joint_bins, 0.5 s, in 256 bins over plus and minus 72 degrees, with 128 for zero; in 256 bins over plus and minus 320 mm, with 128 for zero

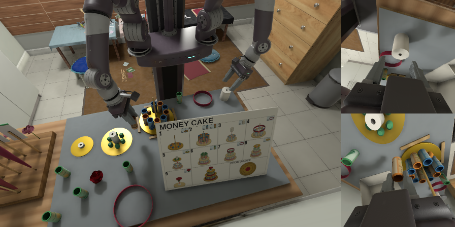R joints 21 22 27 89 25 45 65, 464 -276 163, 10 28 -96, -97 25 -3, 26. L joints 27 11 38 111 41 38 30, 335 226 118, 3 -43 -90, 100 6 1, 62. Torso joints 667. Base. Camera 885 -193 725, -58 11 -81, 22 97 -3

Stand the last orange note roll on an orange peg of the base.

118 104 137 155 123 129 85 65 128 128 128 128 128 128 128 168 128 128 128 128
